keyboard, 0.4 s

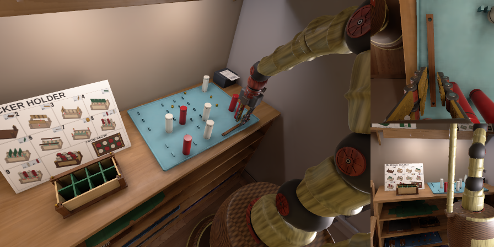R 328 609 633, 0 100 0, -61 0 79, 20. Base. Camera 1458, 5 72 69, 100 -7 0

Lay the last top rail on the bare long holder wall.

> d5 f19 w4 x20
